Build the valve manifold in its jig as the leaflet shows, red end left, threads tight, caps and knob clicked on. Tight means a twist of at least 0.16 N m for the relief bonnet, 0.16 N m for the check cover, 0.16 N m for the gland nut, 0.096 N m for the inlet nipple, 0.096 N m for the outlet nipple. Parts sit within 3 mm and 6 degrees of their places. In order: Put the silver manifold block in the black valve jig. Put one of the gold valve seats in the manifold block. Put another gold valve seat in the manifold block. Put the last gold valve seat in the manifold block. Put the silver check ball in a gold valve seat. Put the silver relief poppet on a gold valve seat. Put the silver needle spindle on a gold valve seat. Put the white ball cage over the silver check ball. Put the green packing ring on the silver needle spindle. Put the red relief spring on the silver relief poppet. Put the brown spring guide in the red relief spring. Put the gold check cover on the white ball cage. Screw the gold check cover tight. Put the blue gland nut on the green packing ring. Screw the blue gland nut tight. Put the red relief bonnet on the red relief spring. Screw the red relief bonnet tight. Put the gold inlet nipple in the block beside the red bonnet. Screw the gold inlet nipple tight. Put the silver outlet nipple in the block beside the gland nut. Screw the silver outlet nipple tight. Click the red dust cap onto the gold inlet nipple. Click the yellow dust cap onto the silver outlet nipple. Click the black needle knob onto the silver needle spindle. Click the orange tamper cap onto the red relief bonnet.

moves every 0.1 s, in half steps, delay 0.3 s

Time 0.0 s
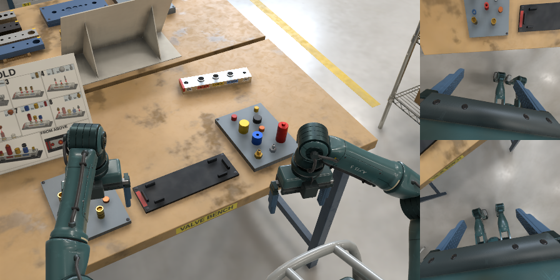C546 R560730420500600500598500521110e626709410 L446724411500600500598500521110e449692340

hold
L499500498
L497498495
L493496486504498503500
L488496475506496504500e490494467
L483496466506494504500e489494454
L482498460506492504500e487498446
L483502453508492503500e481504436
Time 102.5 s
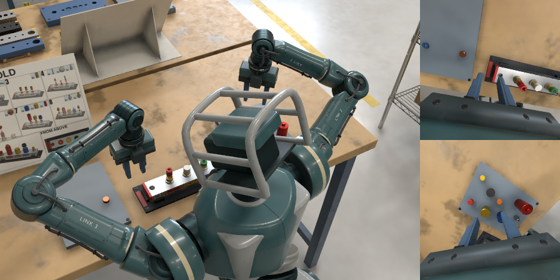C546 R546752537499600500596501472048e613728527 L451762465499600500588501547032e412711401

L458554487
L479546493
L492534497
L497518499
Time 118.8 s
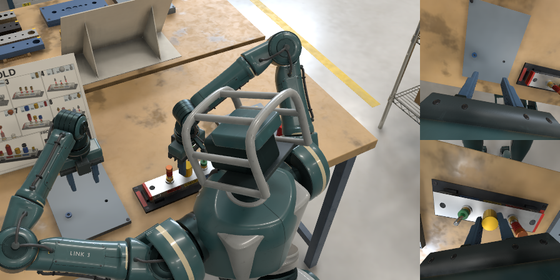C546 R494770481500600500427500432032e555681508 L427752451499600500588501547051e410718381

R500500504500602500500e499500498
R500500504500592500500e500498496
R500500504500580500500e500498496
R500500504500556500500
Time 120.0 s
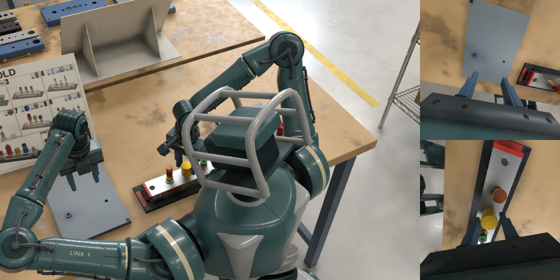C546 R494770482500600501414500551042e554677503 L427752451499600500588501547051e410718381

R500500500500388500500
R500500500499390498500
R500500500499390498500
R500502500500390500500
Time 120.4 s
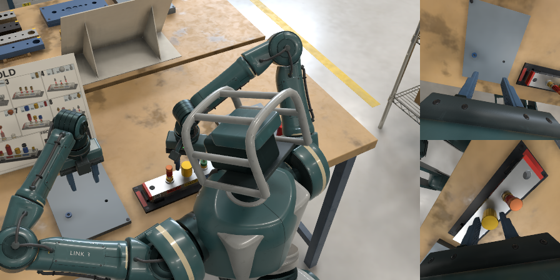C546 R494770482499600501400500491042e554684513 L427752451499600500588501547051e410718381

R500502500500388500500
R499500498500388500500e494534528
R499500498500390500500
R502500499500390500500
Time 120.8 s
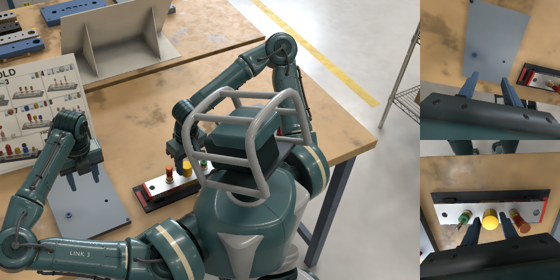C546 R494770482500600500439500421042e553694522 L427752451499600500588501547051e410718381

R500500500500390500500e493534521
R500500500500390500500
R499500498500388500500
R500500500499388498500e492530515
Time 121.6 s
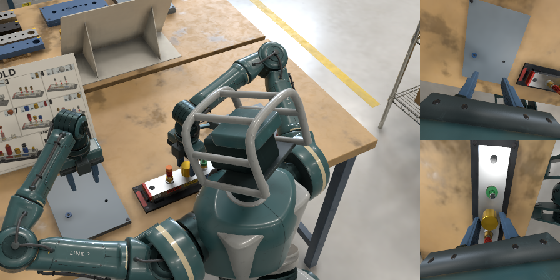C546 R494770482500600500589500455042e550708530 L427752451499600500588501547051e410718381

R500500500500390500500
R502500499500388500500
R500500500500388500500e489526505
R500500500500390500500
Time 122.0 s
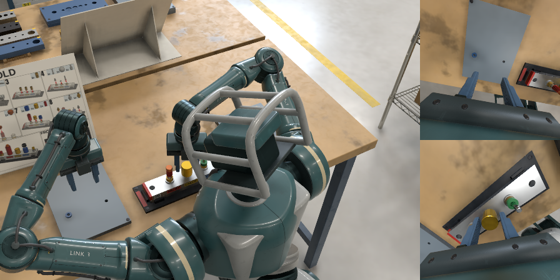C546 R493770482499600500597500525042e548714533 L427752451499600500588501547051e410718381

R499500498500390500500
R500502500500390500500e490524503
R500500500500390500500
R500500500500388500500
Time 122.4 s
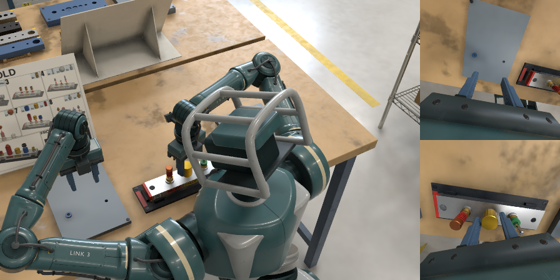C546 R494770482499600500547500588042e547721535 L427752451499600500588501547051e410717381

R499500498500396500500
R500500500502434499500
hold
hold
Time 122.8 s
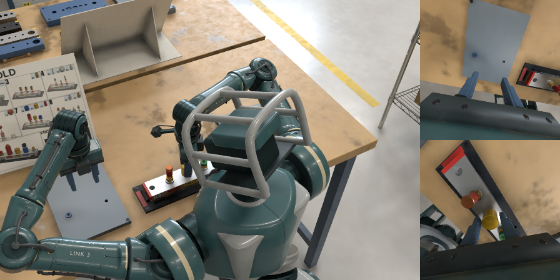C546 R494770482499600500459500591042e545727535 L427752451499600500588501547051e410718381

R500500500500500500460
R500500500500500500460
R499500498500500500460
R499500498500500500467
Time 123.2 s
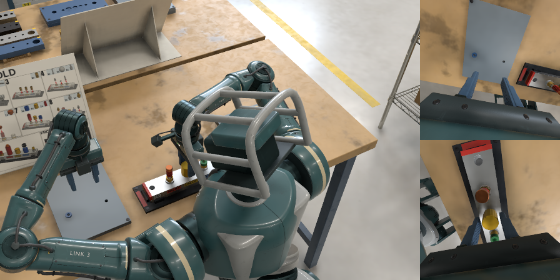C546 R494770482500600501449499586042e544727535 L427752451499600500588501547051e410718381

hold
hold
hold
hold
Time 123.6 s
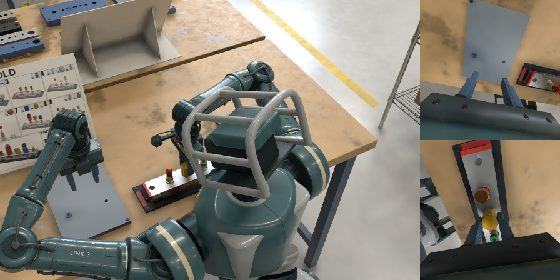C546 R494770482500600501449499586032e544727535 L427752451499600500588501547051e410718381

R499500498500546500500e506484499
R499500498500592500500
R499500498500610500500
R500500500500610500500e509472496
R500500500500610500500
R500500500500610500500
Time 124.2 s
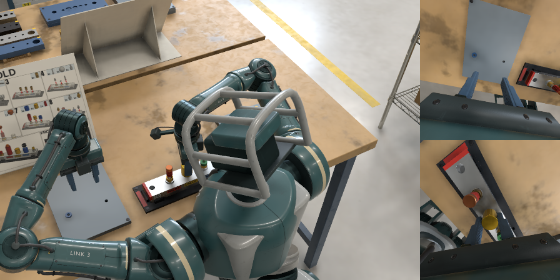C546 R494770482500600501500499600032e545723535 L427752451499600500588501547051e410718381

R500500500500610500500e510470493
R500500500500610500500
R500500500500610500500
R500500500500610500500
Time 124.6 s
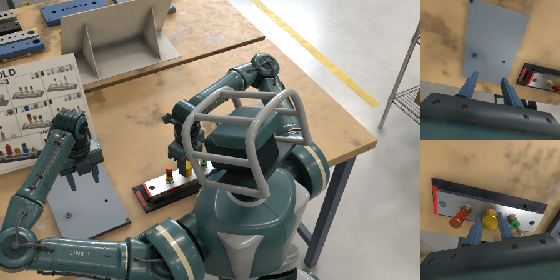C546 R494770482500600500573500568032e547717534 L427752451499600500588501547051e410718381

R500500500500610500500e508470489
R500500500500610500500
R500500500502610499500
R500500500502610499500e505466484
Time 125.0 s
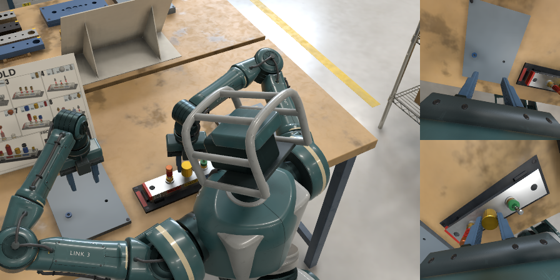C546 R494770482500600500600500493032e549711532 L427752451499600500588501547051e410718381

R500500500500610500500
R501500502500610500500
R501500502502610499500e507464479
R501500502502610499500
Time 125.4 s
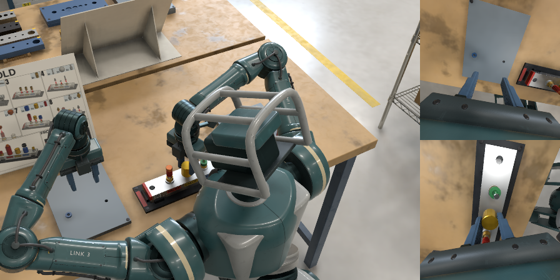C546 R494770482500600500563500423032e551705529 L427752451499600500588501547051e409718381

R501500502500610500500
R501500502500610500500e505462473
R501500502502610499500
R501500502502610499500
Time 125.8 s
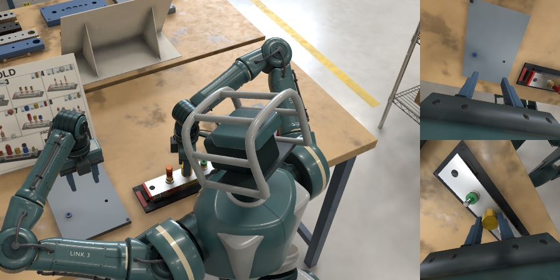C546 R494770482499600500476500403032e553698525 L427752451499600500588501547051e410718381

R501500502500610500500
R501500502500610500500e506460462
R501500502500610500500
R501500502500608500500
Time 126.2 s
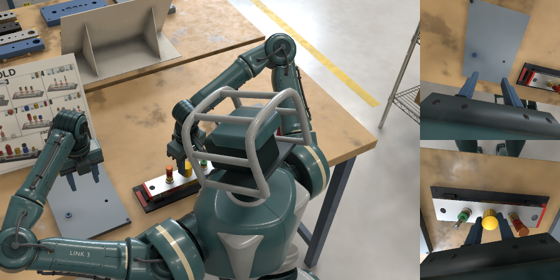C546 R494770482499600500418499442032e554690519 L427752451499600500588501547051e409717381

R501500502500598500500
R501500502500582500500
R499500503500556500500
R499500503500530500514
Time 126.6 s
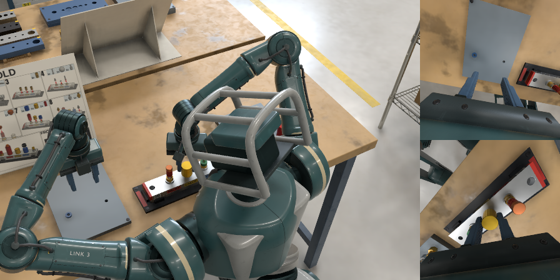C546 R494770481500600500403500525032e554682510 L427752451499600500588501547051e410717381

R499500503502512499510
R500500500
R499500498500500500500
R500500500500492500500
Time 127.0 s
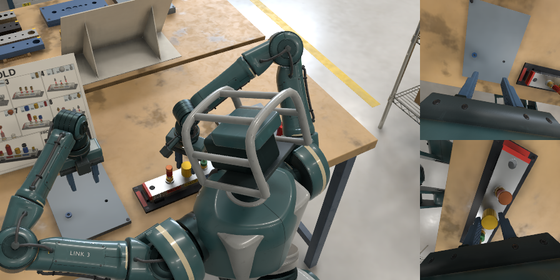C546 R494770482500600500410500544042e554679506 L427752451499600500588501547051e409717381

R502500499500454500500
R502500499500412500500
R500500500500392500500
R500500500500390500500
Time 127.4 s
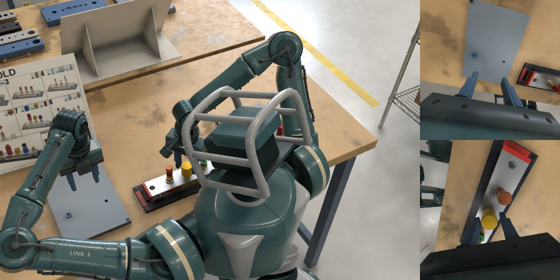C546 R494770482500600501405500531042e554680508 L427752451499600500588501547051e410717381

R500500500500390500500e495536536
R500502500499388498500
R500500500499388498500
R500500500500390500500
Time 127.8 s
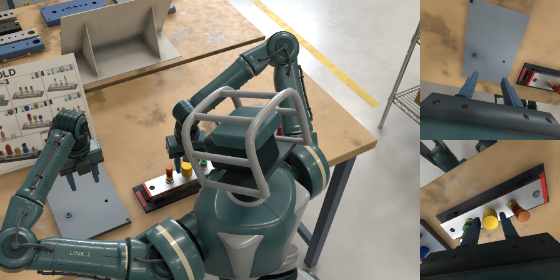C546 R494770482500600501418500443042e554689517 L427752451499600500588501547051e409717381

R500500500500390500500e495532525
R499502498500390500500
R499500498500390500500
R500500500500388500500e494534519
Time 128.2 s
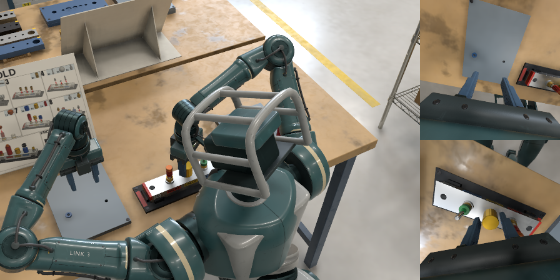C546 R494770482500600500476500403042e552697524 L427752451499600500588501547051e410717381

R500500500500388500500
R500500500500390500500
R500502500500390500500e492530515
R502502499499388498500
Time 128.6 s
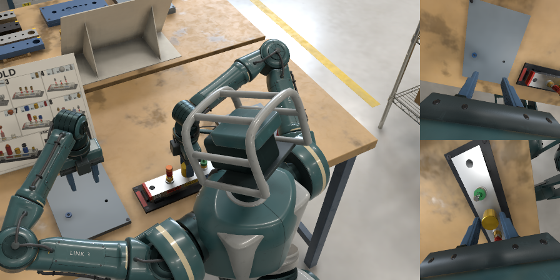C546 R494770482499600500555501417042e551704528 L427752451499600500588501547051e410718381

R500500500499388498500
R500500500500390500500e491528509
R500500500500390500500
R500500500500390500500
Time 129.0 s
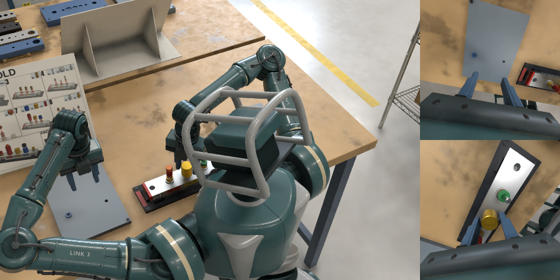C546 R494770482500600500600500495042e549711532 L427752451499600500588501547051e410717381

R500500500500388500500e493526508
R500500500500388500500
R499500498500390500500
R499502498500390500500e491524504
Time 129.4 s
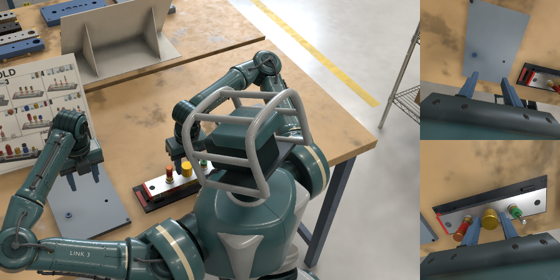C546 R494770482499600500578500562042e547717534 L427752451499600500588501547051e410717381

R500500500500388500500
R500500500500388500500
R500500500500390500500
R500500500502398499500e492518502
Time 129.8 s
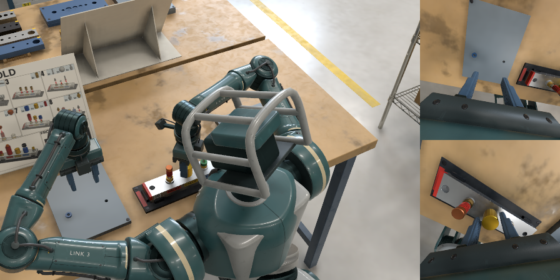C546 R494770482499600500507500600042e546723535 L427752451499600500588501547051e409717381

R500500500502434499500
R499500498500476500500
hold
R500500500500500500460
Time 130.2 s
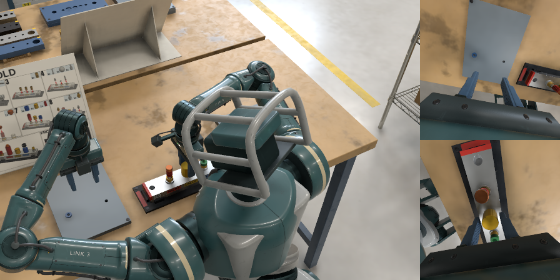C546 R494770482500600501441499581042e544727535 L427752451499600500588501547051e409717381

R500500500500500500460
R500500500500500500462
hold
hold
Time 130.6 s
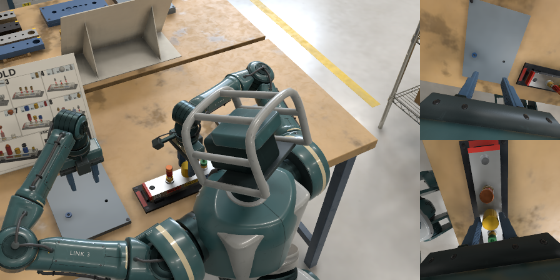C546 R493770482500600500440499580033e544727535 L427752451499600500588501547051e409717381

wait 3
R502500499500548500500
R502500499500594500500
R502502499500610500500e509472496
R502502499500612500500
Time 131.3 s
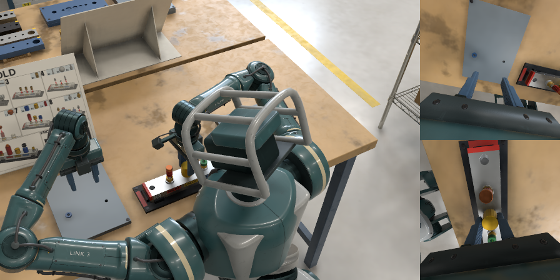C546 R493770482500600500452499588032e544727535 L427752451499600500588501547051e409717381

R502502499500614500500
R502502499500614500500e508472494
R502502499500614500500
R502502499500614500500
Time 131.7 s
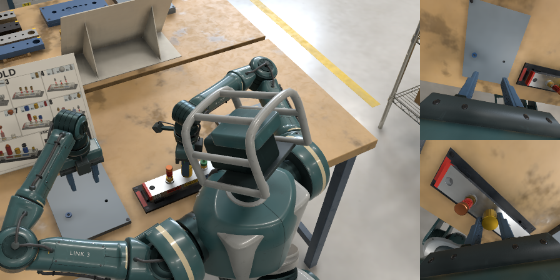C546 R493770482500600500541500591032e546722535 L427752451499600500588501547051e410718381

R502502499500612500500e509470491
R502502499500612500500
R502502499500614500500
R500502500500614500500
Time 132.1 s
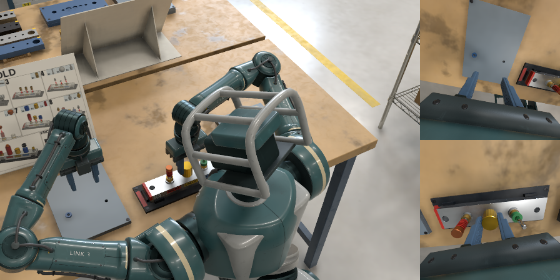C546 R493770482500600500591500541032e548715533 L427752451499600500588501547051e410718381

R500502500500614500500e506466486
R500502500500614500500
R500502500500612500500
R500502500500612500500e507466483
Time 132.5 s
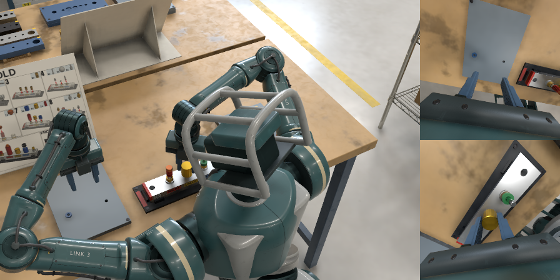C546 R494770482500600500591500459032e550709531 L427752451499600500588501547051e410717381

R500502500500612500500
R500502500500612500500
R500502500500612500500e506464477
R498500501500612500500
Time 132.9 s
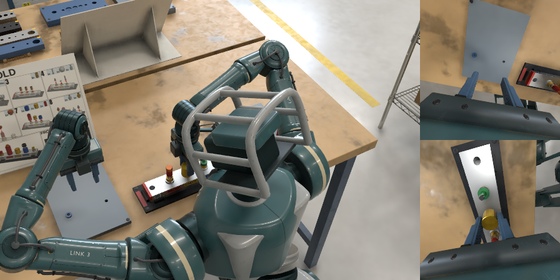C546 R494770482500600500530500405032e551702528 L427752451499600500588501547051e410717381

R498500501500612500500
R499500503500612500500
R499500503500612500500e506460466
R499500503500612500500
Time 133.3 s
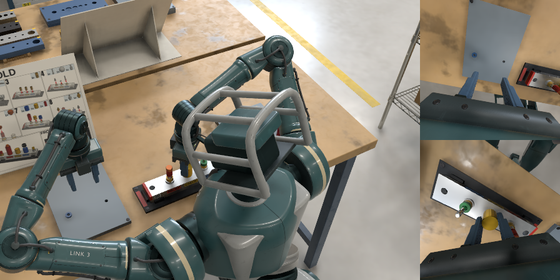C546 R494770482500600500450500414032e553695523 L427752451499600500588501547051e409717381

R499500503502612499500
R499500503502610499500
R500500504501598502500
R500500504502584499500
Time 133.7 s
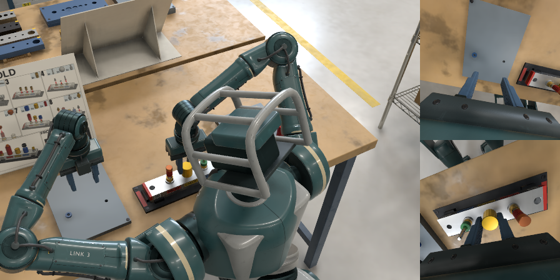C546 R494770481500600500402500479032e554686515 L427752451499600500588501547051e409717381

R500500504502556499500
R500500504503530501514
R500500504502512499510
hold
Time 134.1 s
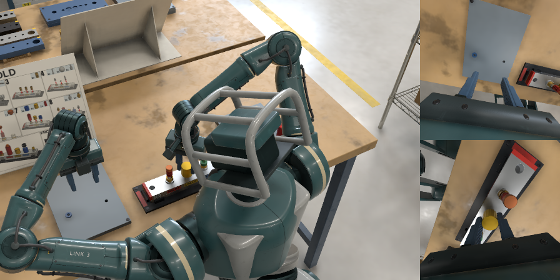C546 R494771481500600500409500541032e554681508 L427752451499600500588501547051e409717381

R500500500500500500500
R500500500500492500500
R500500500500454500500
R499500498500412500500e500526531
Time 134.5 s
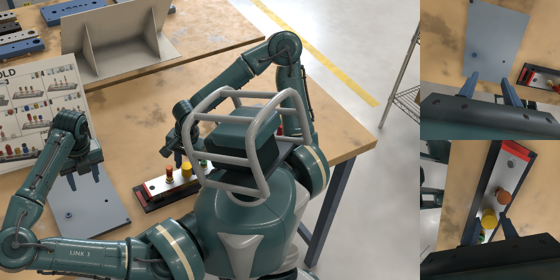C546 R494771482500600500410500544042e554680508 L427752451499600500588501547051e409717381

R500500500500392500500
R500500500500390500500
R500500500500390500500
R500502500500390500500
